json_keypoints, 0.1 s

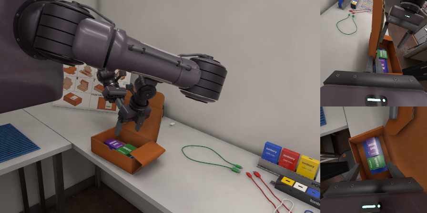R 428 -42 925, 1 38 -93, 98 -19 -7, 83. L 517 70 945, -17 -82 -55, -97 4 23, 5. Base. Camera -207 -679 1387, 74 57 -37, 63 -77 8
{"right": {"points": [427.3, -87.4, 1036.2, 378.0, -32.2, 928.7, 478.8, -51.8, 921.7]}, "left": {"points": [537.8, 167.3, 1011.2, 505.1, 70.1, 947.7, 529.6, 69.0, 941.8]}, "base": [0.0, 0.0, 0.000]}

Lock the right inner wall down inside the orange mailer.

{"right": {"points": [420.9, -109.8, 1042.9, 378.1, -41.2, 941.1, 472.1, -73.0, 929.3]}, "left": {"points": [537.9, 166.8, 1011.1, 507.7, 69.5, 946.9, 527.2, 68.7, 942.2]}}
